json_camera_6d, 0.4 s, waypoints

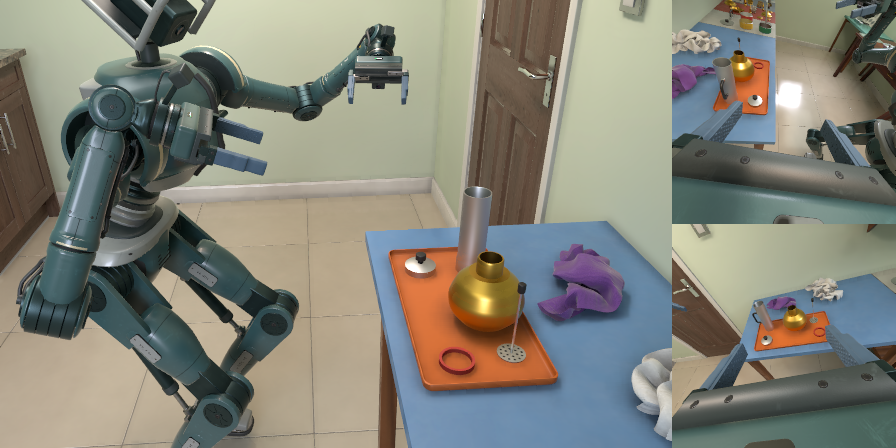R -122 -112 875, 92 24 31, 16 50 -85, 110. L 95 -290 1320, -8 82 -57, -100 -3 9, 110. Base. Camera 672, -2 -88 -47
{"right": {"position": [-0.122, -0.112, 0.875], "rotation": [0.362, -0.834, -0.417, 0.158, 0.495, -0.854], "gripper": 0.110}, "left": {"position": [0.095, -0.290, 1.320], "rotation": [-0.054, -0.571, -0.819, -0.996, -0.032, 0.088], "gripper": 0.110}, "base": [0.000, 0.000, 0.000]}

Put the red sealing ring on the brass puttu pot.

{"right": {"position": [-0.120, -0.110, 0.874], "rotation": [0.364, -0.832, -0.418, 0.158, 0.498, -0.853], "gripper": 0.110}, "left": {"position": [0.096, -0.288, 1.318], "rotation": [-0.052, -0.570, -0.820, -0.996, -0.034, 0.087], "gripper": 0.110}, "base": [0.075, -0.043, 0.000]}
